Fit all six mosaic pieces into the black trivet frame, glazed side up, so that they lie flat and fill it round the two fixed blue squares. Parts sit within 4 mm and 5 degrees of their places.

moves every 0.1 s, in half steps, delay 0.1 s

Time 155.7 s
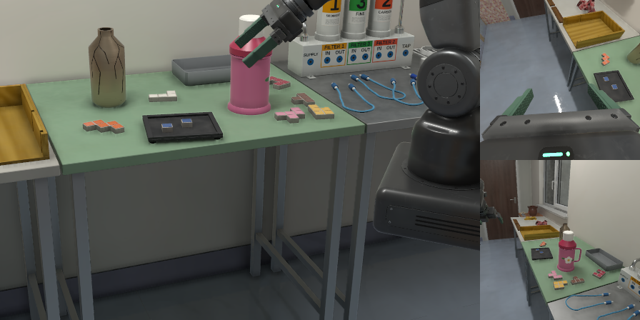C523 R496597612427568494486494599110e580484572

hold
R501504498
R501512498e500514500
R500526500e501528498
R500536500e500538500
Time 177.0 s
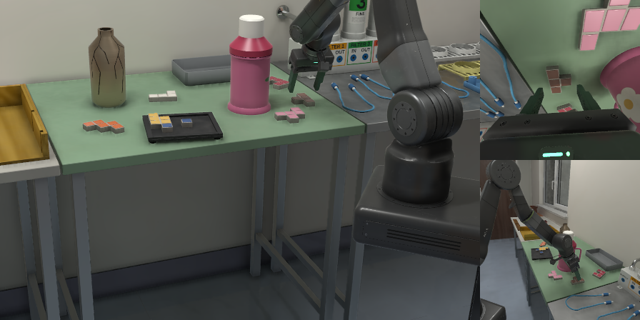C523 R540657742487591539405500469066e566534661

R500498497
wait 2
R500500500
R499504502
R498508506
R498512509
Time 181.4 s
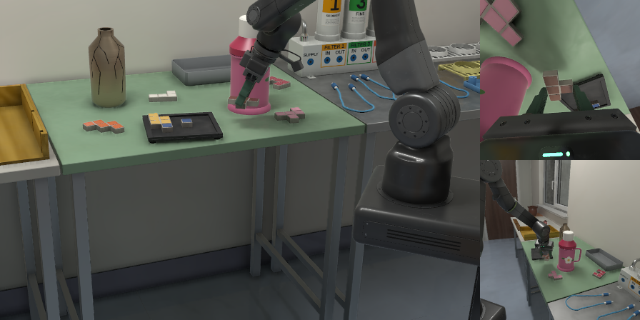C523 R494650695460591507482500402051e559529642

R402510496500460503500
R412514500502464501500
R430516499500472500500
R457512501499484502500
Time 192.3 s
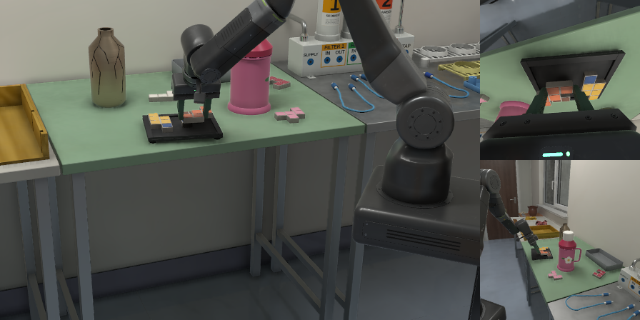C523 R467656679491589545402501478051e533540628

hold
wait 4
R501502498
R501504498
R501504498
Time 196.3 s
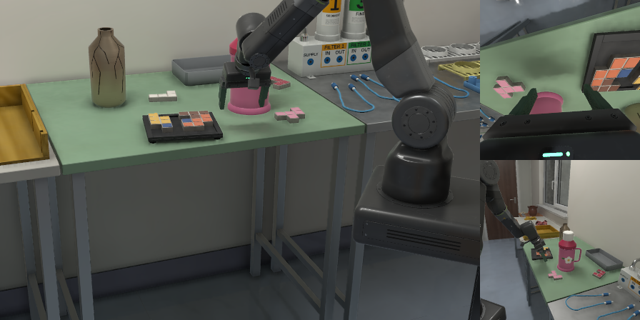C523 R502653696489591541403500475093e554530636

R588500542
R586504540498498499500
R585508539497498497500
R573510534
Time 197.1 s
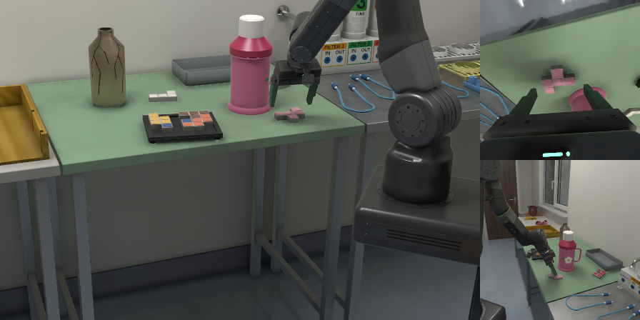C523 R530656709489592538404500473093e565528643

R503500500500500500500
hold
hold
R500502500
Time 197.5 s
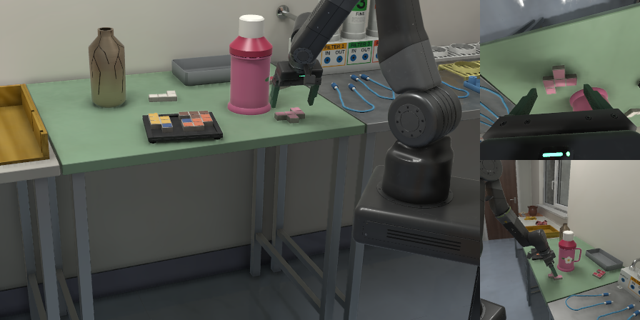C523 R530657710489592538404500473093e564528644

R499504504
R498508506
R496512507
R499516507
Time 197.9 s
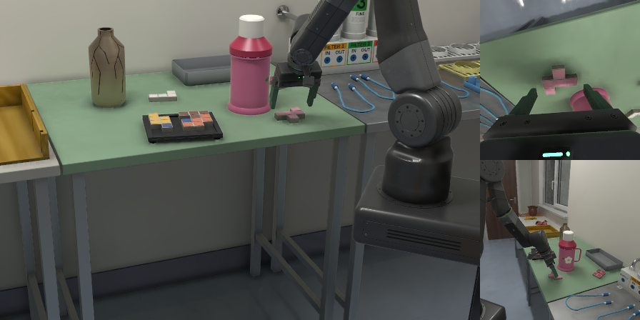C523 R530658711490592538404500473093e563529645

R501520506
R500518503
R500516500
R500510497
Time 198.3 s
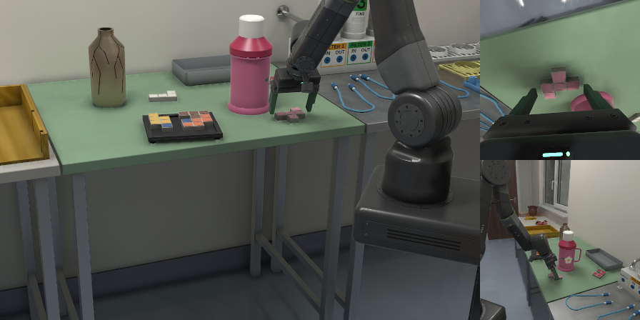C523 R530663712490592537404500473093e561531649

R500506497
hold
hold
hold
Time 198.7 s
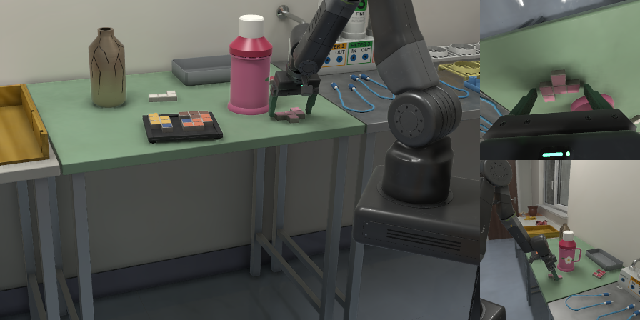C523 R529664712490592538404500473093e560532651

R501498498500500500472
hold
hold
hold
hold
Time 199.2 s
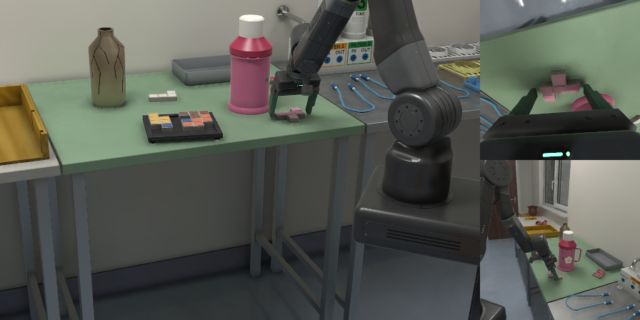C523 R530664712490592537404500473085e560532651

hold
hold
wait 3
R501490498
R501480498
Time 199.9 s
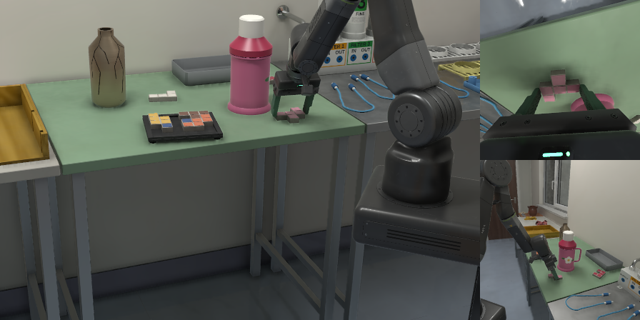C523 R530664712490592537404500473077e560531650

R500468497
R498458496500498500500
R487456487500490500500
R471458476500480500500
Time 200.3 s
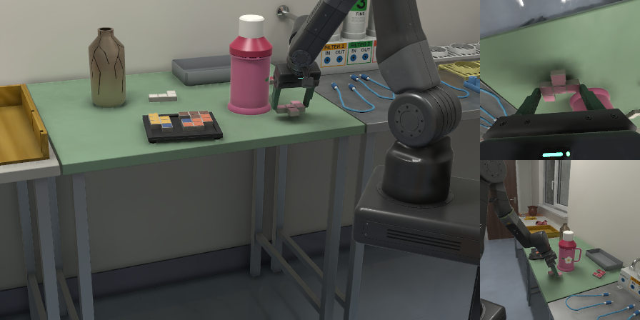C523 R529658712489592537404500472077e563529646

R449466461500468500500
R433478447500456500500
R421490442500450500500
R415496443500446500500
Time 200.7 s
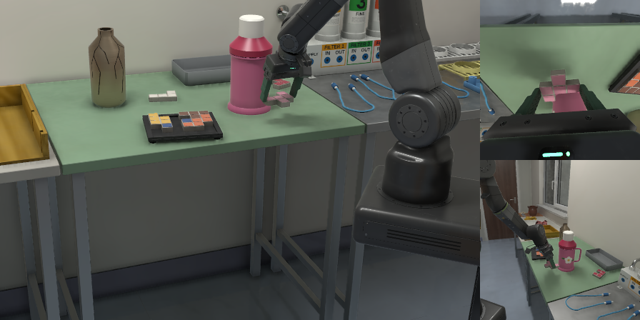C523 R519651704481592534413500450077e566526638

R410498449500444500500
R409500456500444500500
R406500466500444500500
R404498472499444502500
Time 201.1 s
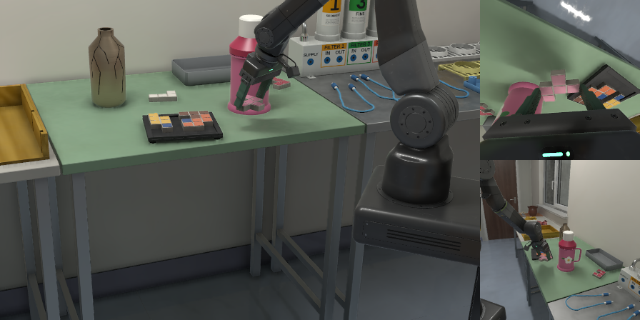C523 R499650692469592523441501419077e560527635

R402500481499444502500
R400502489500444500500
R398506498500446500500
R399512502500448500500
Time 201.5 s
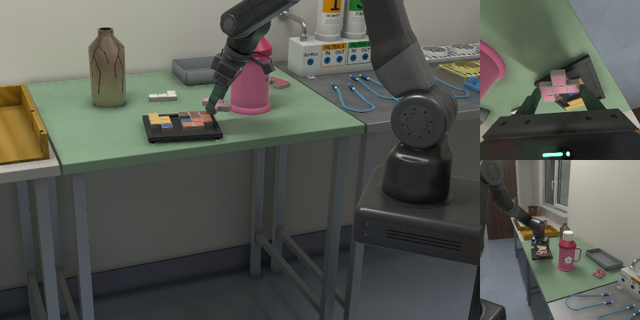C523 R477651688462592508480500402077e550532639

R412516505499454502500
R431516505500462503500
R458510504502476501500
R480506502500488500500
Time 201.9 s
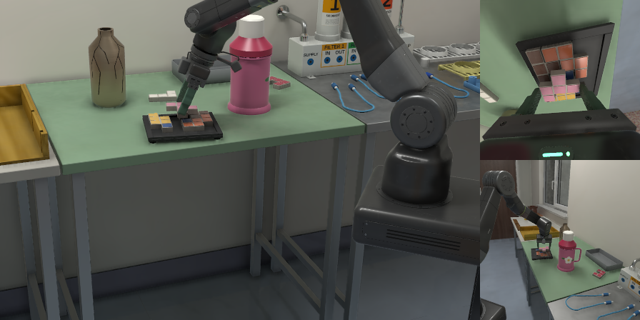C523 R456655689462592493518500402077e535543646

R494502501
R502500501
hold
hold
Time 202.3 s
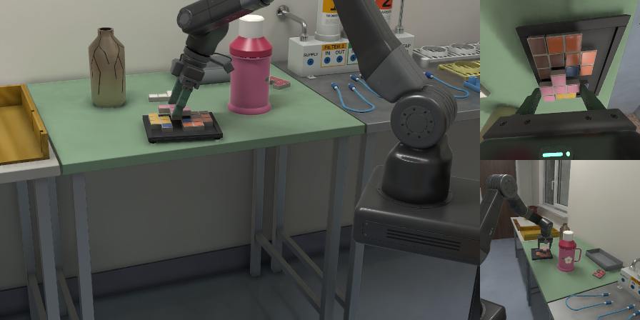C523 R454655689462592492521500402077e534544647

hold
R501498498
R501498498502500501500
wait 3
R501500498
R501504498
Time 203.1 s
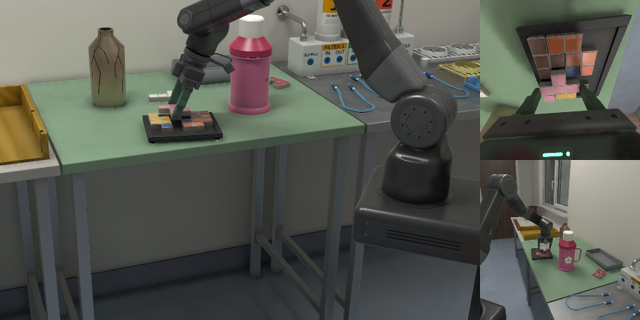C523 R454656689462592492521500402077e534544647

R501504498
R501504498501500498500
R503504500
R501506498
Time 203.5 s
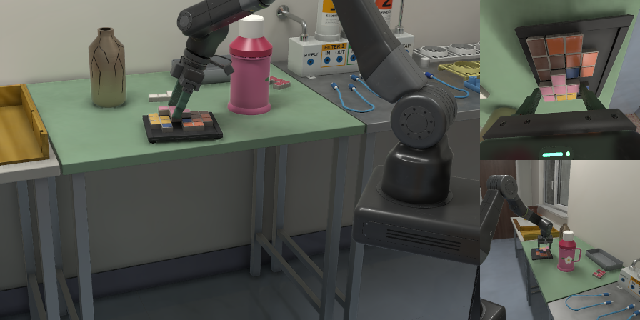C523 R454657689462592492521500402077e533544647

R501506498
R501506498
R503506500
R503506500
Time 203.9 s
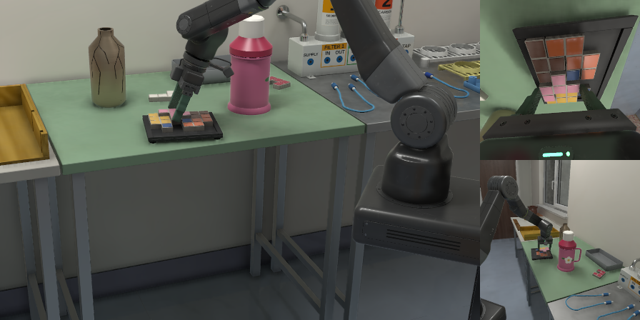C523 R454659689463592493521501402077e532545648

R501506498
R501506498
hold
hold
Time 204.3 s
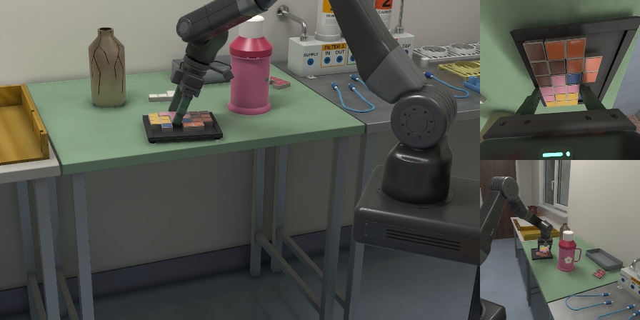C523 R454661689463592492521501402077e531546648

R501498498
hold
R501500498500498500510
R501500498500498500507
hold
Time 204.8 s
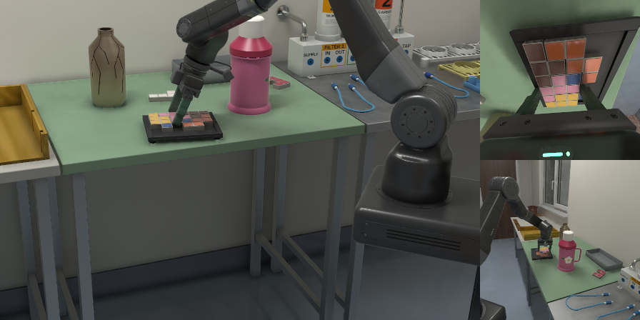C523 R454661689463592492522500402077e531546648

hold
hold
hold
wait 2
R501490498
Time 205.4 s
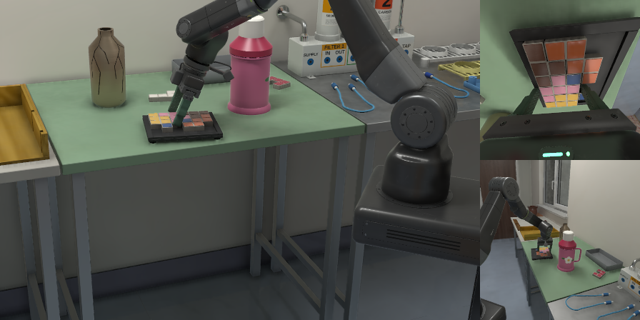C523 R454661689463592492522500402084e531546648

R502484501502500501509
R500476503502498501500
R499472507506494499500
R496474523515482497500
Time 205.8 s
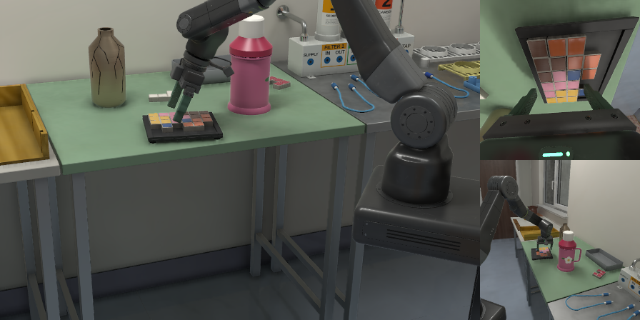C523 R454656690463593493524503403093e533544647

R491478542525470495500
R487488557533458491500
R485496565539450488500
R484498572540448484500
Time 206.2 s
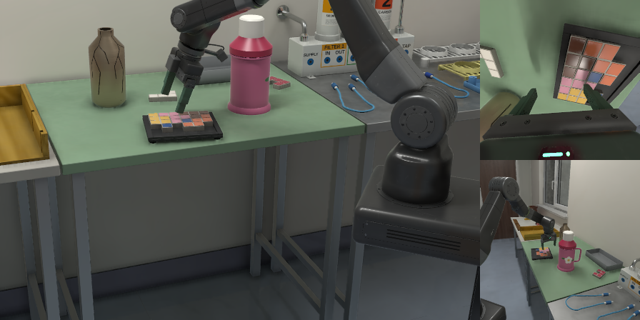C523 R452654700468595503548519415093e531546648

R486498574540446484500
R484498572539446481500
R484498572536446478500
R484500572536446475500
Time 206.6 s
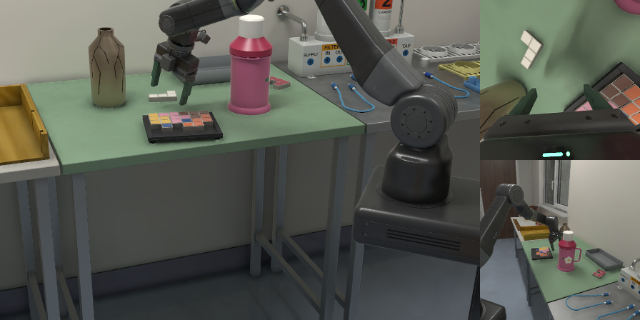C523 R448654716477595520581530450093e525553652

R486500574536448473500
R482500571533448470500
R484504570530450470500
R487508559526456472500
